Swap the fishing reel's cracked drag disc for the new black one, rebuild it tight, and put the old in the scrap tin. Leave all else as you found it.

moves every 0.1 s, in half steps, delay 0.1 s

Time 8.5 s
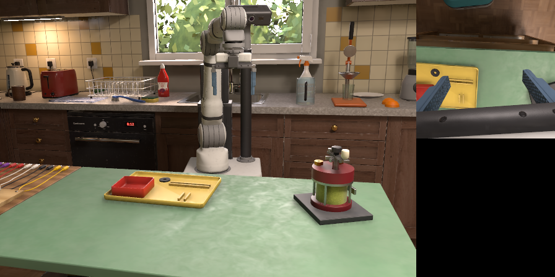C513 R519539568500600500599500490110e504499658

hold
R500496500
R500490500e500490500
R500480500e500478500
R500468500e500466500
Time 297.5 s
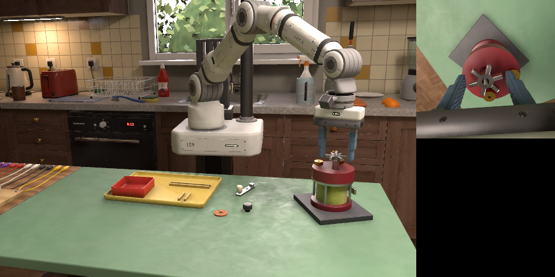C513 R579570488500600500408500539060e536480565

hold
R500500500500500500460
R500500500500500500490
R500500500500508500490
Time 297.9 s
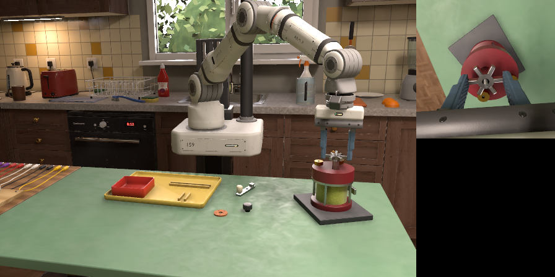C513 R579570488500600500406500534051e536481565

R500500500500550500490
R500500500500594500500
R500500500500618500500
R500500500500624500500
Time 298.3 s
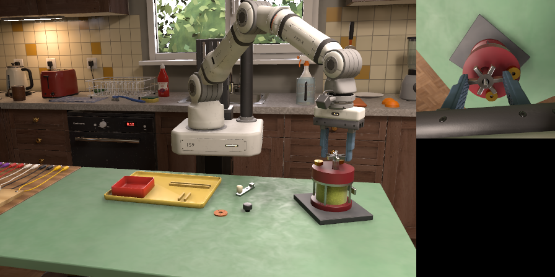C513 R579570488500600500436500577051e536481565

R500500500500624500500
R500500500500624500500
R500500500500624500500
R500500500500626500500
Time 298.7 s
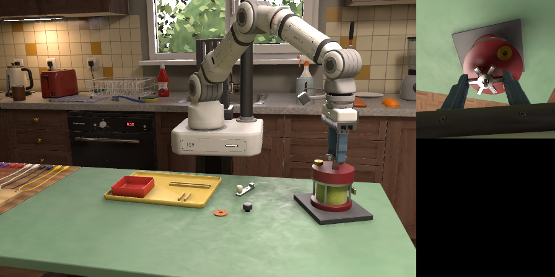C513 R579570488500600500507500600051e536480565

R502500499498626501500
R502500499499624503500
R501500497500624500500
R501500497498624501500
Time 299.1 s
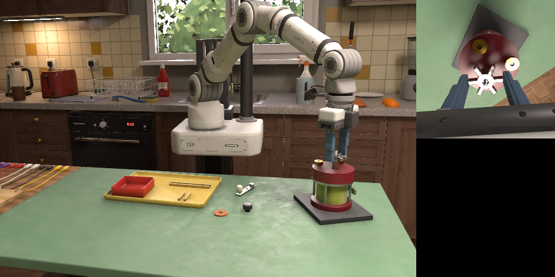C513 R579570489500600500581500559051e536481565

R501500497498626501500
R499500498498626501500
R499500498498624501500
R499500498498624501500
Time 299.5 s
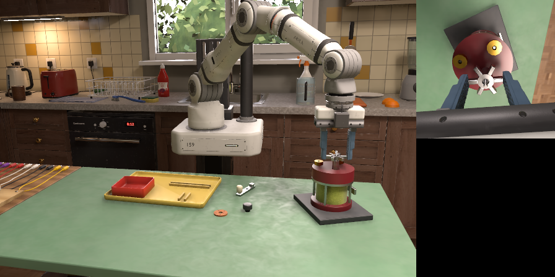C513 R579570489501600500594499465051e536480565

R499500498499624503500
R499500498499624503500
R499500498499624503500
R499500498501626502500
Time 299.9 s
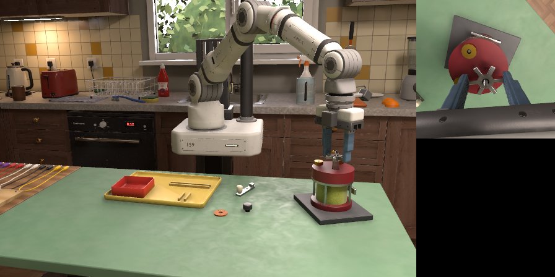C513 R579570488500600500534500406051e536480565

R497500499500626500500
R497500499500624500500
R497500499501624502500
R497500499501616502500
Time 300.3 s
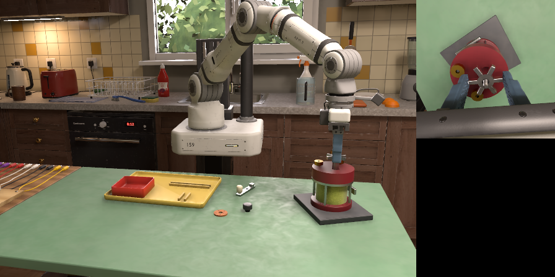C513 R579570488500600500450500413051e536481565

R497500499500576500500
R498500501500532500500
hold
hold
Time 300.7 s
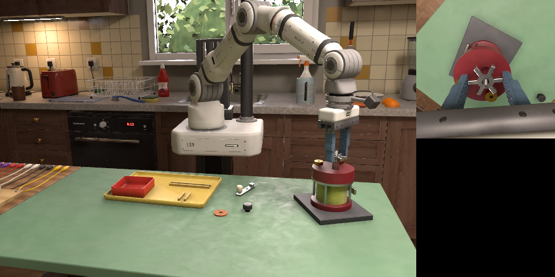C513 R579570488500600500424500435051e536480565

R498500501500500500510
R498500501500500500509
hold
hold
R500498500500492500500
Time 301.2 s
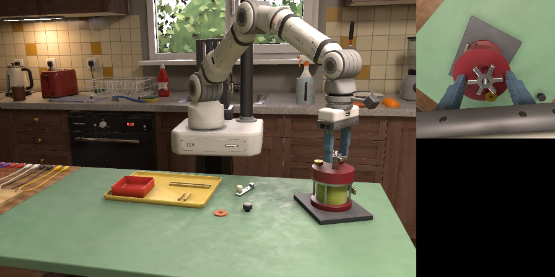C513 R579570488500600500424500435060e536480565

R500498500500452500500
R500500500500406500500
R500500500500380500500
R500500500500376500500
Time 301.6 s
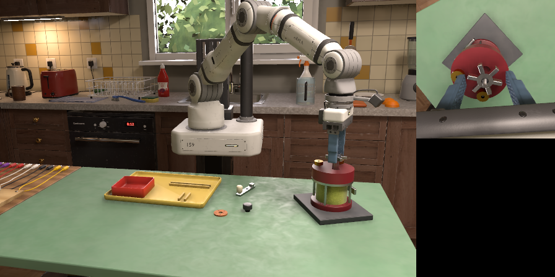C513 R579570488500600500467500405060e536480565

R500498500500376500500
R500500500500376500500
R500500500500374500500
R500500500502374499500
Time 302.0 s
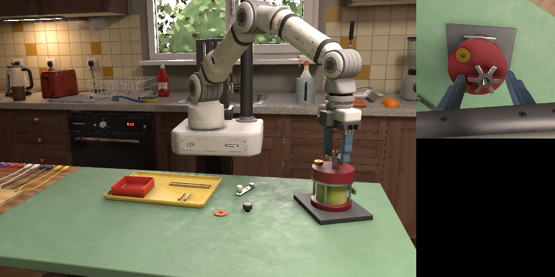C513 R579570488500600500551500414060e536480565

R500498500502376499500
R500500500500376500500
R501500502500376500500
R501500502500376500500
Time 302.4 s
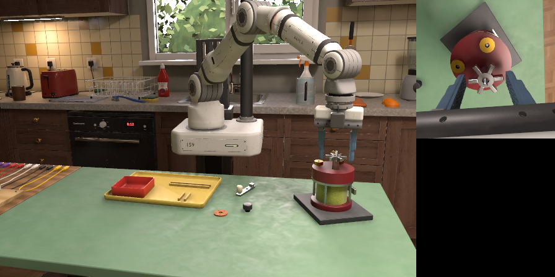C513 R579570488500600500599500484060e536481564

R500498500500376500500
R500500500500376500500
R500498500500374500500
R500500500500374500500
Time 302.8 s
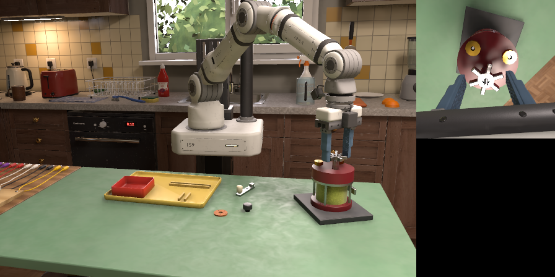C513 R579570488500600500576500565060e536481564

R500500500500376500500
R500500500500376500500
R500500500500376500500
R500498500500376500500
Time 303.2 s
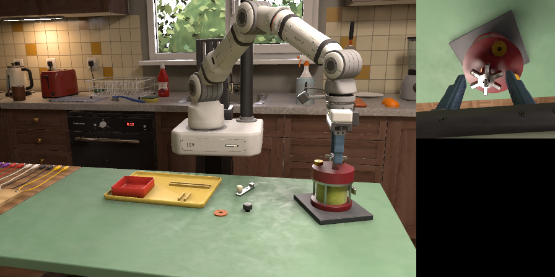C513 R579570488500600500498500600060e536481564

R498498501500376500500
R500500500500376500500
R500500500500374500500
R500500500500382500460
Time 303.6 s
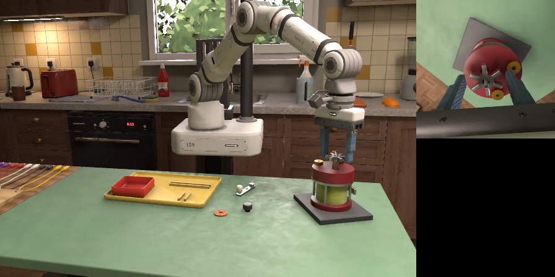C513 R579570488500600500422500563060e536481564

R501498502500424500460
R501500502500470500460
R500500500500494500460
R500500500500500500490
